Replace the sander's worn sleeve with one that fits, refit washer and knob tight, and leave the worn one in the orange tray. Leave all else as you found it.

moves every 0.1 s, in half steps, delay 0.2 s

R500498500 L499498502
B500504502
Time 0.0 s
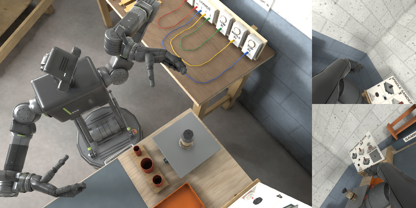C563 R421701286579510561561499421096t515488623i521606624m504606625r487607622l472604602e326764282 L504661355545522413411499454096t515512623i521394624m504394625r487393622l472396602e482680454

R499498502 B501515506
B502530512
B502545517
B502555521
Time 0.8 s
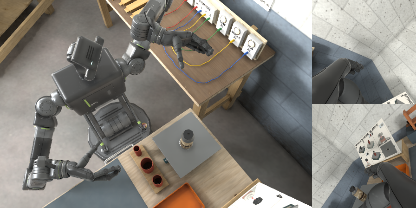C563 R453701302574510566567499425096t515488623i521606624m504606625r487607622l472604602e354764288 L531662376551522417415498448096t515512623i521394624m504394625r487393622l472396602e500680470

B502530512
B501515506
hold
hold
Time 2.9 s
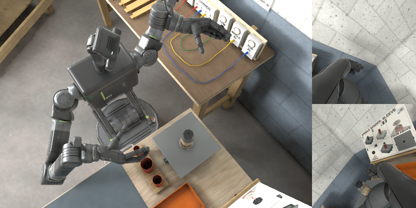C563 R474702316568523569571500430096t515488623i521606624m504606625r487607622l472604602e377757293 L545661389554522419417499444096t515512623i521394624m504394625r487393622l472396602e513680484

R511514518476504529500e492418491
R506516512474508531500e488414496
R499518504474512531500e482414501
R491516496477514530500e480414507
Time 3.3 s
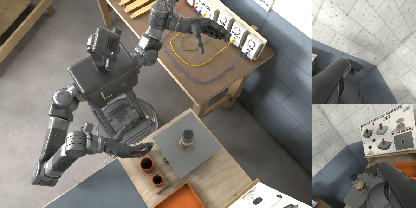C563 R477706320563546563570502429096t515488623i521606624m504606625r487607622l472604602e376742291 L545661389554522419417499444096t515512623i521394624m504394625r487393622l472396602e512680484

R485514486477516530500e479416512
R480510477478520529500e472418517
R474508471478522526500e470422520
R467504467480522523500e466432525
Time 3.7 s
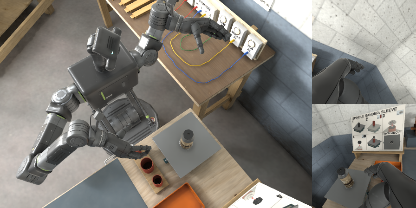C563 R475711318556567548562504422096t515488623i521606624m504606625r487607622l472604602e372725292 L545661389554522419417499444096t515512623i521394624m504394625r487393622l472396602e513680484

R465500466483522520500e470446523
R465498466487522518500e474448525
R468496469489520514500e475456524
R469494474492518511500e479464522
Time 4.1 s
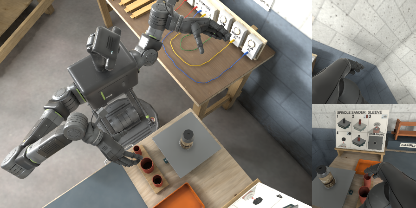C563 R468712311551581530548502412096t515488623i521606624m504606625r487607622l472604602e366712296 L545661389554522419417499444096t515512623i521394624m504394625r487393622l472396602e513680484

R473496480493514510500e482474517
R479496484495510506500e486484512
R488496489496506505500e492490507
Re498494503
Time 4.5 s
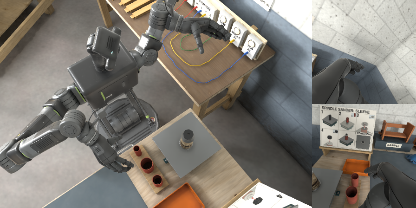C563 R462711305547586519537500407096t515488623i521606624m504606625r487607622l472604602e360704301 L545661389554522419417499444096t515512623i521394624m504394625r487393622l472396602e512680484

hold
hold
hold
hold
